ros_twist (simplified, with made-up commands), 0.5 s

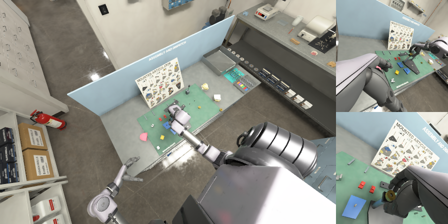R 403 -316 147, 3 -2 -100, 91 -40 4, 36, tips 15 22 124, 23 72 125, 5 72 125, -11 40 66, -27 38 59. L 298 94 244, -50 -67 -55, -86 47 21, 96, tips 15 12 123, 26 -105 124, 5 -106 125, -16 -106 122, -40 -102 103. Base. Head -48 66. Camera 200 -44 962, 27 -30 -91, -74 -67 0

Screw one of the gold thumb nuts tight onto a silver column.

right_twist: {linear: {x: -0.001, y: -0.003, z: 0.003}, angular: {x: 0.00, y: 0.00, z: 1.88}}
right_gripper: {position: 0.036}
right_thumb: {thumb_x: 0.000, thumb_y: 0.000, thumb_z: 0.000}
right_index: {index_x: 0.000, index_y: 0.000, index_z: 0.000}
right_middle: {middle_x: 0.000, middle_y: 0.000, middle_z: 0.000}
right_ring: {ring_x: 0.000, ring_y: 0.000, ring_z: 0.000}
right_little: {little_x: 0.000, little_y: 0.000, little_z: 0.000}
left_twist: {linear: {x: 0.000, y: 0.000, z: 0.000}, angular: {x: 0.00, y: 0.00, z: 0.00}}
left_gripper: {position: 0.096}
left_thumb: {thumb_x: 0.000, thumb_y: 0.000, thumb_z: 0.000}
left_index: {index_x: 0.000, index_y: 0.000, index_z: 0.000}
left_middle: {middle_x: 0.000, middle_y: 0.000, middle_z: 0.000}
left_ring: {ring_x: 0.000, ring_y: 0.000, ring_z: 0.000}
left_little: {little_x: 0.000, little_y: 0.000, little_z: 0.000}
cmd_vel: {linear: {x: 0.000, y: 0.000}, angular: {z: 0.000}}
head: {pan: 0.00, tilt: 0.00}
